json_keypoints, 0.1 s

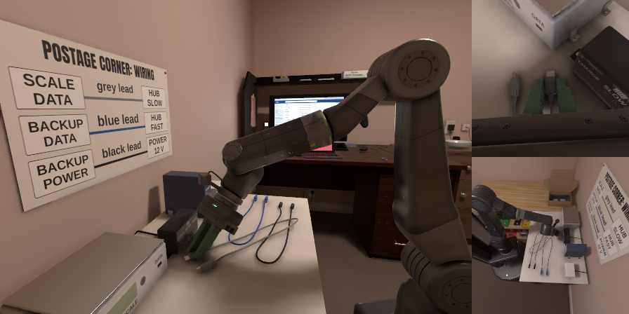R 590 -98 17, 57 32 -75, 53 -85 4, 18. Camera 551 382 334, -11 -97 -21, -99 12 -2
{"arm": {"points": [521.9, -136.9, 107.4, 580.4, -82.0, 16.2, 600.4, -113.9, 17.6]}}

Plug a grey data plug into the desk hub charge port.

{"arm": {"points": [522.0, -137.7, 107.3, 582.4, -86.0, 16.2, 597.9, -110.2, 17.3]}}
